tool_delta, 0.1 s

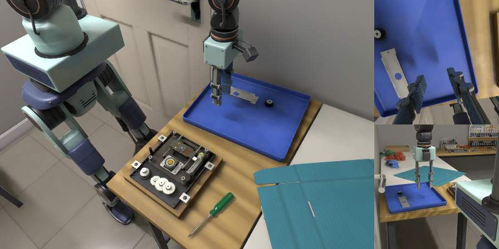R 70 495 545, 1 100 0, -55 1 -84, 45. Base. Camera 585, -5 75 65, 100 6 0

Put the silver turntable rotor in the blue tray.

R498554498499499502500 B500500500
